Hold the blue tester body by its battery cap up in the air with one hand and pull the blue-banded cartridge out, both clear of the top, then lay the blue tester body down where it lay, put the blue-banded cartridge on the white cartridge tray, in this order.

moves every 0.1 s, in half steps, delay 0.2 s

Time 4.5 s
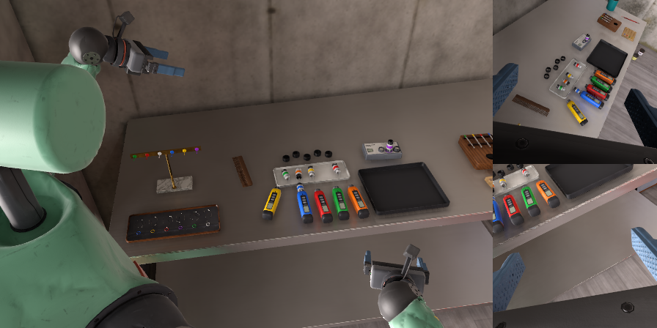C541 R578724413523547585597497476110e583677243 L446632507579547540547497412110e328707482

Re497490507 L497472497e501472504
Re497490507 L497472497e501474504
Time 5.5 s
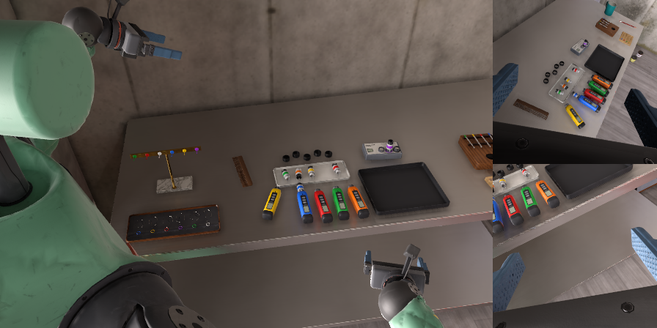C541 R578724413523548585597497476110e580672244 L446621507579547540547497412110e328696482

hold
hold
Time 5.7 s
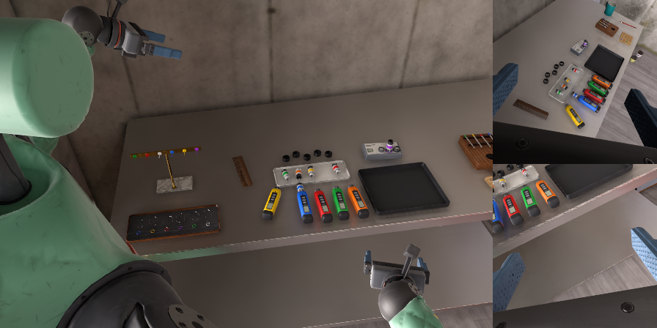C541 R578724413523548585597497476110e580672244 L446620507579547540547497412110e328695482

R490502510500498500460
R481508525500496500460
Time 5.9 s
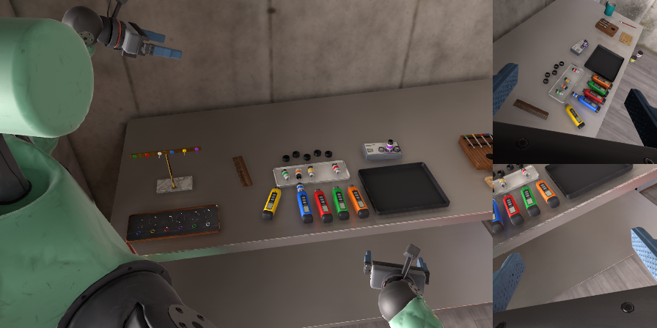C541 R578724413523548585597497476110e580672244 L446621507579547540547497412110e328696482

R466516549498494500460
R456524567496492501466
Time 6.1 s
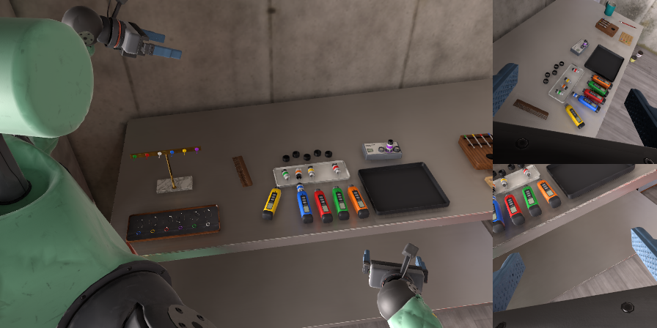C541 R577725415522548585597497477100e581673245 L446620507579547541547497412110e328696482

R449528581496490501500
R445532584496488501500
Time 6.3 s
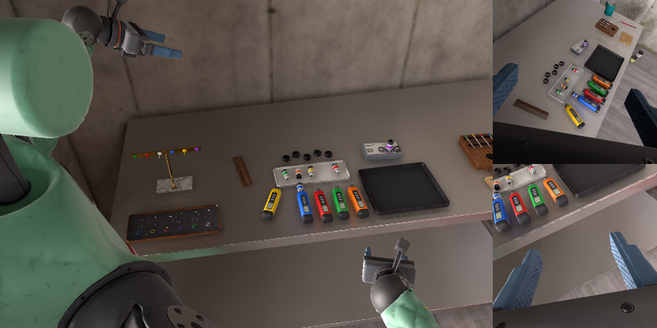C541 R572728423519549585598497480070e582678254 L446620507579547541547497412110e328695482

R441532585497488503500
R443530583497488503500
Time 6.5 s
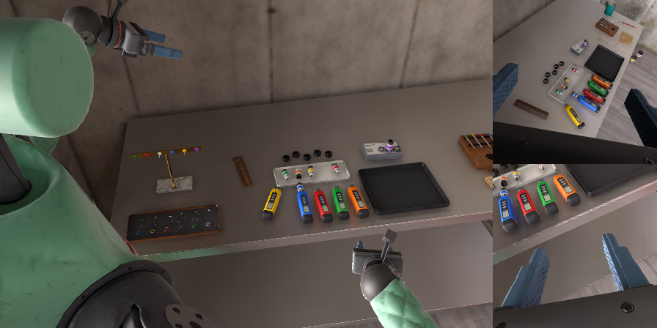C541 R567732432515550585599497484055e583682263 L446621507579547540547497412110e328695482

R443530583496490501500
R443532584496490501500e495536604
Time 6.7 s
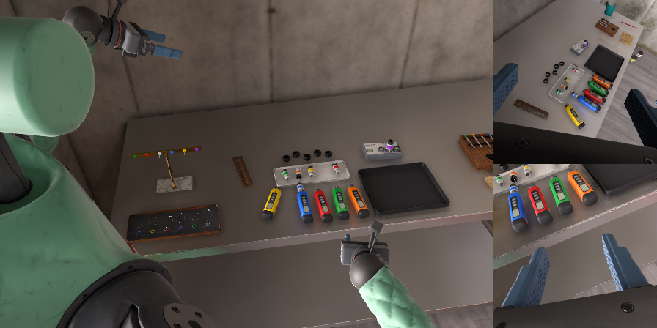C541 R561735441511551585599498488055e583686273 L446621507579547540547497412110e328695482

R443532584496488501500e493534604
R445530582498488502500e492524602
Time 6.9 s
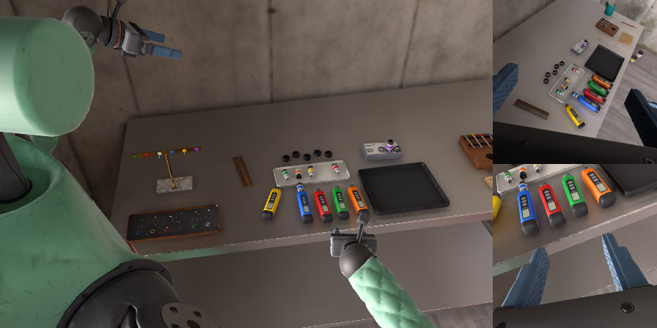C541 R556738448509552585600498491055e583688278 L446621507579547541547497412110e328696482

R445530582498488502500e493518604
R443530583496488501500e490514609
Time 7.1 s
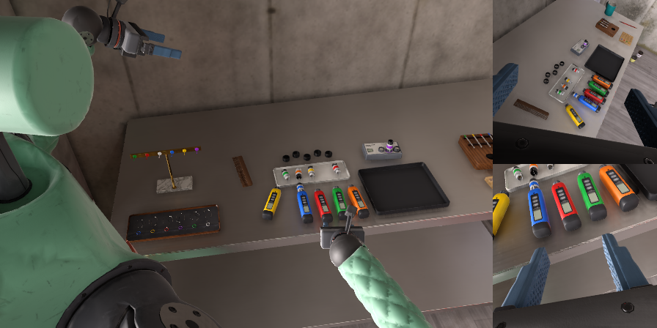C541 R550742458505553584600498495055e582692289 L446621507579547540547497412110e328695482

R448530579496490501500
R451526573496490501500
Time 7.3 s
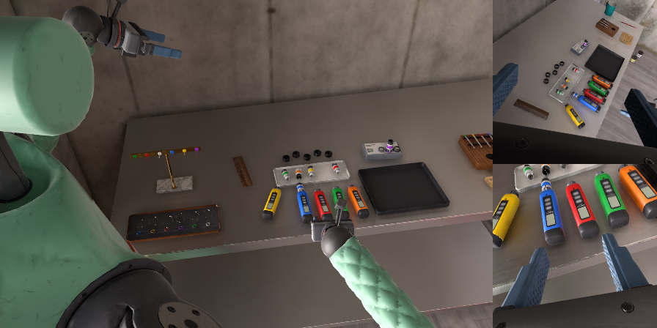C541 R543747469500554584600499501055e581695304 L446621507579547541547497412110e328695482

R463520553
R477508534498496500500
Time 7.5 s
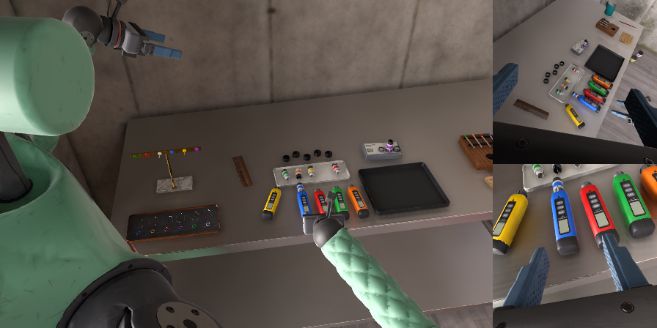C541 R537750478496556583600500505055e579696314 L446621507579547540547497412110e328695483

R488504511
hold
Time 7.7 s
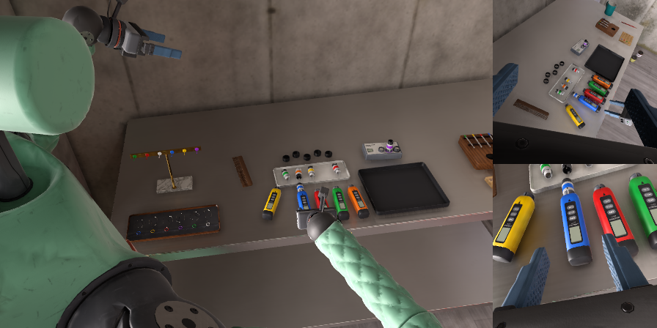C541 R535752482495556582600500506055e578696319 L446621507579547540547496412110e328695483

hold
hold
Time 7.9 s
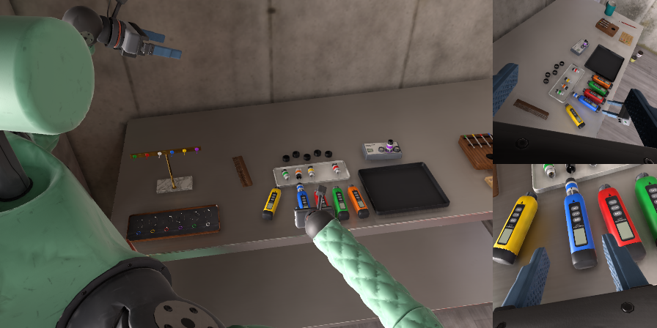C541 R534752482495556582600500506055e578696320 L446621507579547540547497412110e328695483

hold
hold
